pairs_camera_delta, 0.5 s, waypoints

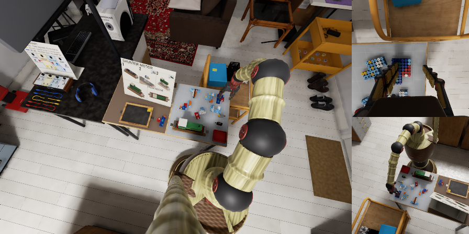R 410 -167 1108, -1 36 93, 98 18 -6, 75. Base. Camera 1004, 0 -36 -93

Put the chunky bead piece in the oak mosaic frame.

position x=-25 y=+2 z=-22 rotation rx=-0.1 ry=+1.2 rz=+1.7 grip=-1 | base forward=+0 left=+0 turn_left=+0.0
